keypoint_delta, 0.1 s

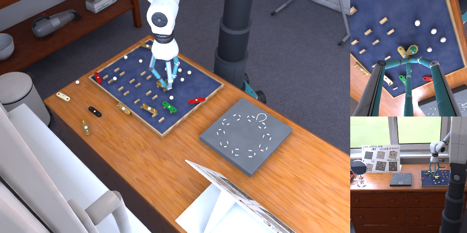R -50 799 793, 0 100 0, 97 0 -25, 2, tips 0 -6 201, 7 4 201, -6 4 201. Base. Camera 837, -2 78 63, 100 3 0

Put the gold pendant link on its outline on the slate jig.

R514475491507501497499500500t500507496i490494495m510494495 B500500500
